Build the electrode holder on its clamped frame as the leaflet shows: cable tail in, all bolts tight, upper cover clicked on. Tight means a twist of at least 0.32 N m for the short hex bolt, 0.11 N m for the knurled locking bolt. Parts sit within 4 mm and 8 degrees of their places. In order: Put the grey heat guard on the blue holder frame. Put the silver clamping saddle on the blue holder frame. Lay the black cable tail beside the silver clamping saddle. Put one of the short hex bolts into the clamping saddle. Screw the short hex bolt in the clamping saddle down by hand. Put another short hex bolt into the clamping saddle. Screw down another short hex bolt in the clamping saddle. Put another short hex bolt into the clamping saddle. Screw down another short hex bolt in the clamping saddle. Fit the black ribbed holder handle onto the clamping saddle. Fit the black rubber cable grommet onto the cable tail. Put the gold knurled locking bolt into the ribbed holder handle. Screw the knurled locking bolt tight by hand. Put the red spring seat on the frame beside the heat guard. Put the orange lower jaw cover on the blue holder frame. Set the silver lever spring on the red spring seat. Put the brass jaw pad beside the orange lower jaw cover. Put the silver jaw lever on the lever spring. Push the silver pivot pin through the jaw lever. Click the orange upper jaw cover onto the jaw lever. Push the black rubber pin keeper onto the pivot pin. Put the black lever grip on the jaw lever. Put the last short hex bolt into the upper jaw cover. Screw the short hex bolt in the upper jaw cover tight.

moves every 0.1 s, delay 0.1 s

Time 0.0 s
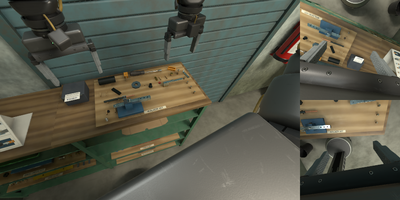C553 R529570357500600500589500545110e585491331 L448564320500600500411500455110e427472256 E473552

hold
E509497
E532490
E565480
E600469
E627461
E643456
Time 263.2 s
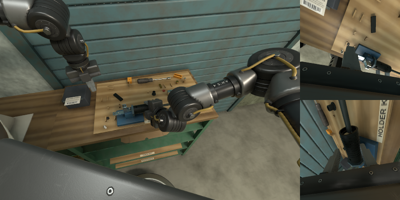C552 R496622335459563566512576436049e578550314 L436605346500600500591500541000e382519322 E514552

R521484489482518515500e514478496
R524497497478522518500e527492494
R522501505479521518483e533499493
R515502510483517514500e528502492
R509501511488512509500e518504495
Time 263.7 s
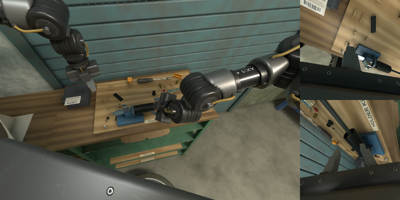C552 R505619333461571558473552419048e587545312 L436604346500600500591500541000e382519322 E514552

R505501513491509507500e515506496
R505501518491510507500
R506501532487514510500
R507501546483519512500
R506501558482520512500
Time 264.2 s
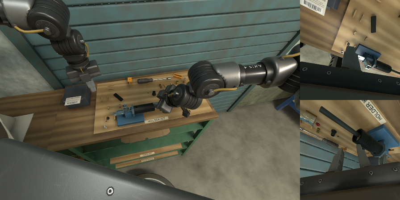C552 R508620345461577551449529419032e595548310 L436605346500600500591500541000e382519323 E514552

R504503561484519511500
R502515554487516509500
R501528541490512507500
R501532523495507504500
R501527509
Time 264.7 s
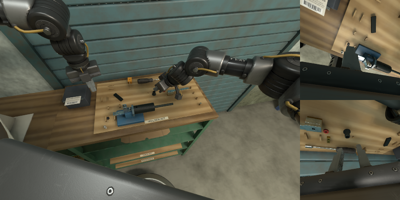C552 R510629370461582542426500433032e590558311 L436605345500600500591500541000e383519322 E514552

R500516500
R500506499
hold
hold
hold
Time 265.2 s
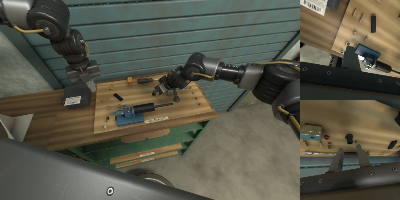C552 R510633371462582543426500433032e589561311 L436605346500600500591500541000e382519322 E514552

R496509504
R492517508
R488524511499500499500
R488523512
R490519510
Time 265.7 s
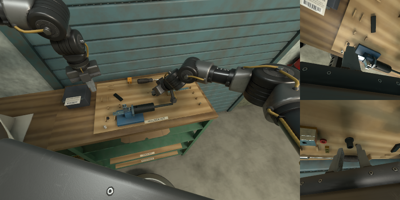C552 R507639374462582542426500433032e585564312 L436605346500600500591500541000e382519322 E514552

R495513506
R498505503
hold
hold
R500500499500500500468
hold
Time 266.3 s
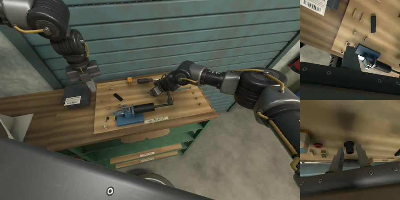C552 R505644377462582542426500433032e579568313 L436605346500600500591500541000e382519322 E514552

R500500500
hold
hold
hold
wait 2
R500489500
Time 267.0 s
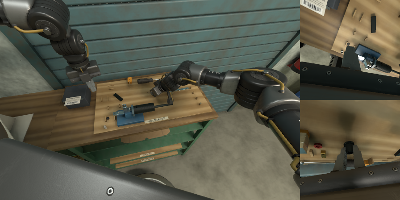C552 R505644376462582542426500433017e579568313 L436605346500600500591500541000e382519322 E514552

R500477499500501501500
R503466498497503503500
R506465495492507505500
R512475491485514510500
R516490486478520515500
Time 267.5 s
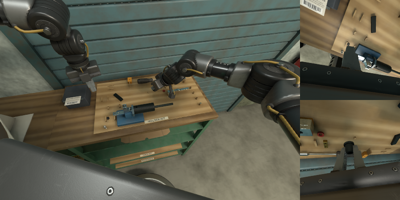C552 R506631375461583540421492439017e582562313 L436605346500600500591500541000e382519322 E514552

R519499484475523518500e525508493
R520500484474524518500e525510492
R520498484474524518500e526514490
R519498484473524518500e524519489
R519499484473524517500
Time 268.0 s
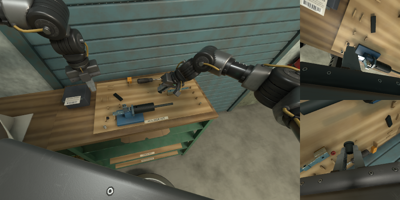C552 R515630367448582522415450486017e594565309 L436604346500600500591500541000e382519322 E514552

R519499484472524516500
R520498484471523514500
R520498485470521511500
R519498484468520508500
R519498484466520507500
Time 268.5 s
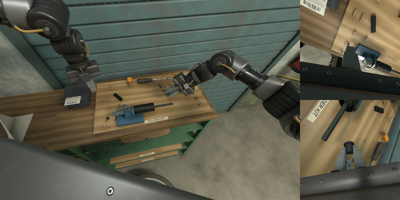C552 R525629360434575507435439546017e604573304 L436605346500600500591500541000e382519322 E514552

R519499483465519507500e505500497
R520498483465519507500e507498497
R520497485466519506500e509494498
R520499485467518506500e511495495
R517507487471516505500e508503495
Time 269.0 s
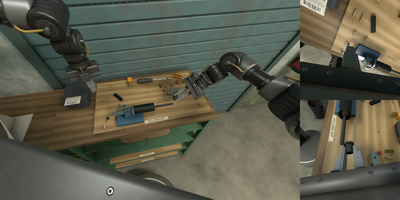C552 R536628351424564487468480593017e608573301 L436605346500600500591500541000e382519322 E514552

R512516489477513504500e503513495
R501519492486508503500
R491514495
R490507498499500500500
R495502499
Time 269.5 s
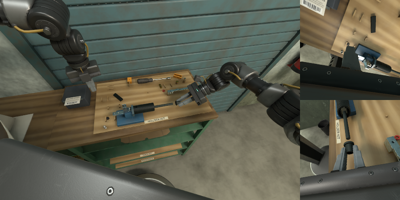C552 R536634347419557483480500598017e608578300 L436605345500600500591500541000e382519322 E514552

R499500500
hold
hold
R496500499
R492499498
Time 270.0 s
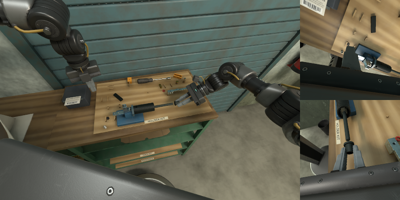C552 R536635347419557483480500598017e608579300 L436605346500600500591500541000e382519322 E514552

R493499498
hold
hold
hold
hold
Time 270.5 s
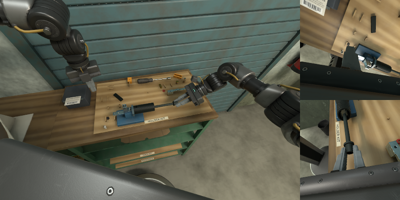C552 R534634347420557483480500598017e607579300 L436605346500600500591500541000e382519322 E514552

R499500499
R498500499
hold
R498500499
R497500499
R496500499
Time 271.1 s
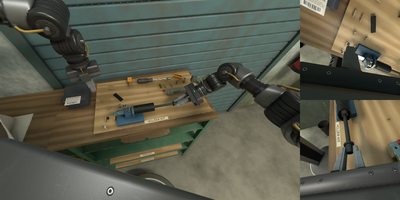C552 R533634347420557483480500598017e607580300 L436605346500600500591500541000e382519322 E514552

R496500499
R496500499
hold
hold
hold
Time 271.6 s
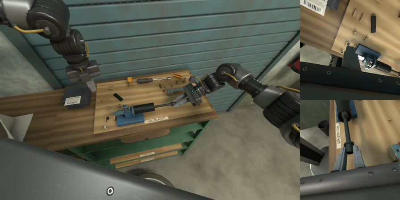C552 R531635346420557483480500598017e607580300 L436605346500600500591500541000e382519322 E514552

R490499498
R480499496
R471500494
R469500494
R467500493
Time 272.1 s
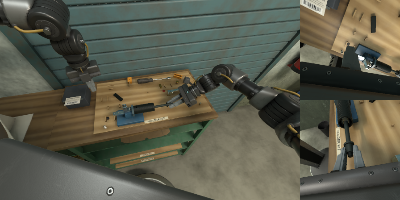C552 R523635345420557483480500598017e605583300 L436605346500600500591500541000e382519322 E514552

R468500493
R470500493
R476500495
R486500497
hold
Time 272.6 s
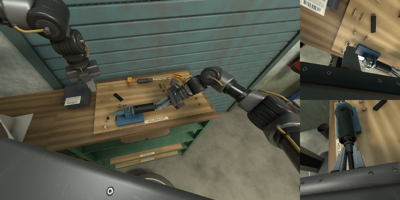C552 R509634342420557483480500598017e599587301 L436605346500600500591500541000e382519322 E514552

hold
hold
R500500500
hold
R499500500
